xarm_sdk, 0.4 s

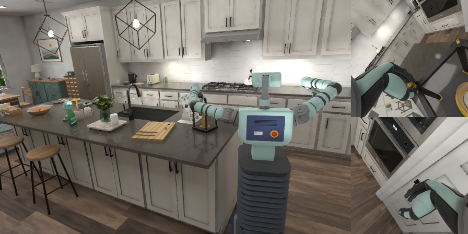R 494 -459 252, 0 0 -100, -5 -100 0, 26, tips 13 19 105, 20 59 106, 6 58 105. L 565 479 202, 0 0 -100, -84 54 0, 13, tips 13 -27 104, 20 -52 105, 5 -52 105. Base. Camera -1515 196 786, 92 25 -31, 24 -97 -6
right.set_servo_cartesian([494.3, -459.0, 252.0, 179.9, -0.2, -2.9])
right.set_gripper_position(279)
right.move_thumb(12.6, 19.5, 104.7)
right.move_index(20.1, 58.6, 105.6)
right.move_middle(5.6, 58.4, 105.3)
left.set_servo_cartesian([565.4, 479.1, 202.2, 179.9, 0.1, -122.6])
left.set_gripper_position(137)
left.move_thumb(13.3, -26.5, 104.2)
left.move_index(19.7, -52.0, 105.0)
left.move_middle(5.4, -52.2, 105.2)
base.move(0.0, 0.0, 0.0)

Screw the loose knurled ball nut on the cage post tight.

right.set_servo_cartesian([493.7, -459.6, 252.0, 179.9, -0.2, -2.9])
right.set_gripper_position(281)
right.move_thumb(12.4, 18.7, 104.3)
right.move_middle(5.6, 58.6, 105.4)
left.set_servo_cartesian([565.2, 478.7, 202.9, 180.0, 0.0, -128.0])
left.set_gripper_position(190)
left.move_thumb(13.6, -23.6, 103.5)
left.move_index(20.1, -54.4, 104.9)
left.move_middle(5.5, -54.7, 105.5)
